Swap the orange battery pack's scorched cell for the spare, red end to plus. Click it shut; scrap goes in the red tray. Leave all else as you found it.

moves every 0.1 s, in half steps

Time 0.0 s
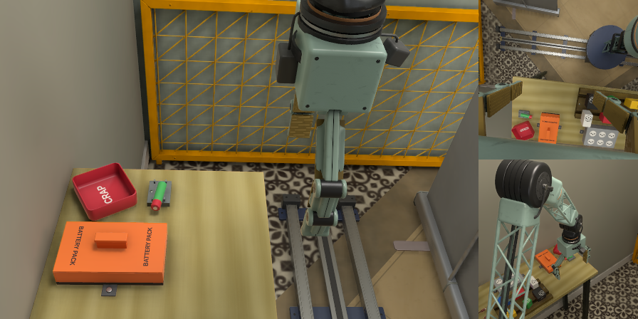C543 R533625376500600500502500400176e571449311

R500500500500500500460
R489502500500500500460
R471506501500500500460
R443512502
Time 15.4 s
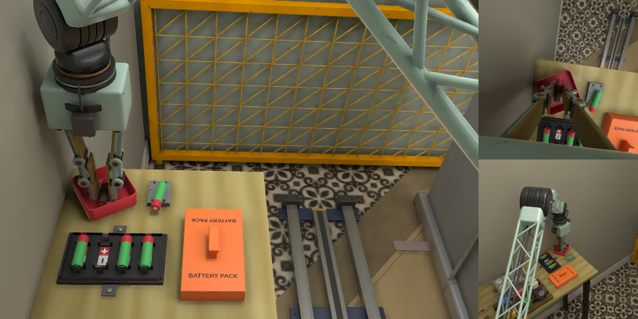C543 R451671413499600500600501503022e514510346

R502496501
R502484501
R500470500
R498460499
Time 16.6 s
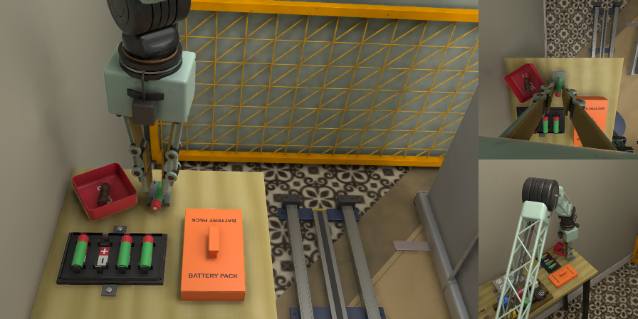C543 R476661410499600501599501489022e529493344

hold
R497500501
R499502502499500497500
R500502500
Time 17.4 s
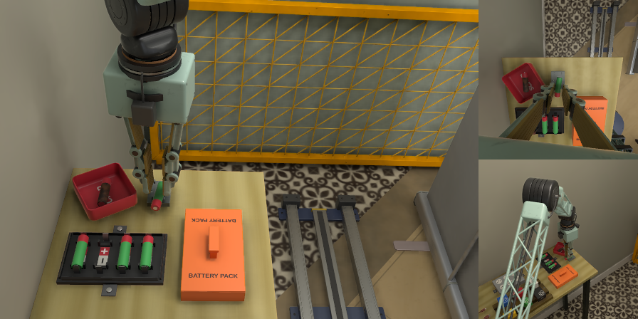C543 R476663410500600500599500489022e529494345

R501522498
R501522498
R500522500
R500520500
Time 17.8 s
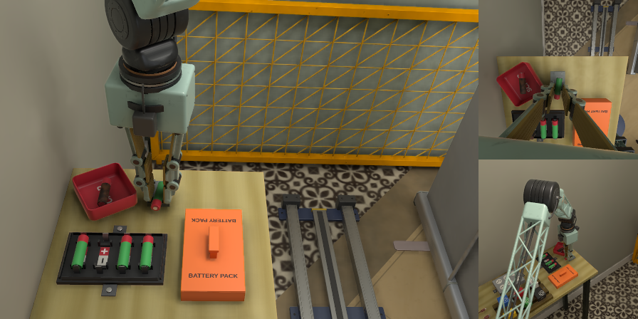C543 R476667409500600500599500489022e527496346

hold
hold
R500506500
hold
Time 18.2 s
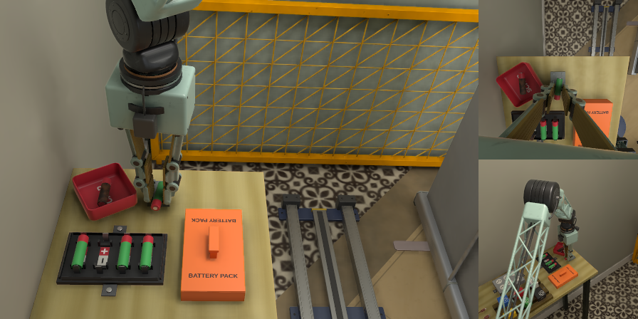C543 R476667409500600500599500490022e527497347

R502506501500500500477
hold
hold
hold
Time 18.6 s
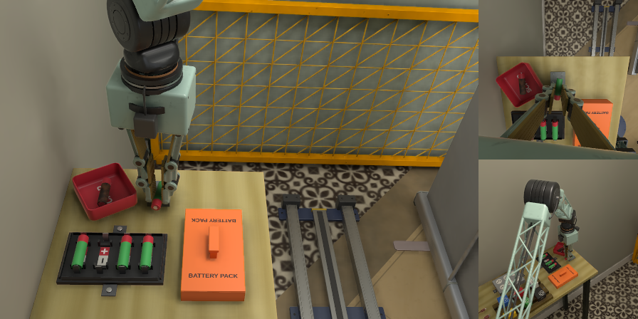C543 R477668410500600500599500490015e528497347

hold
hold
R500504500
R500496500
R500486500
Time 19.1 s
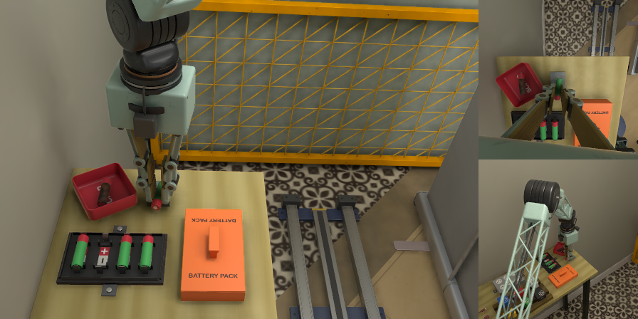C543 R477668410500600500599500490014e527497347

R501472498
R499466497500502500500
R493468491498514499500
R488476482498530499500
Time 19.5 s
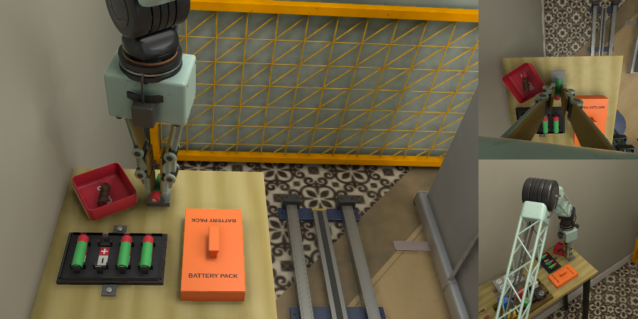C543 R476661409499600500599501485014e529493344

R485482474499552497500
R485488474501568498500
R483492473500576500500
R485496474500576500500
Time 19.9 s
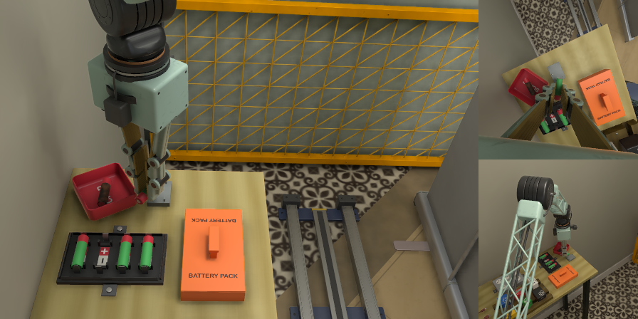C543 R473658403500600500582500443014e527490340

R485496474497576501500
R484496476497578501500
R484496476498578499500
R485498474500578500500
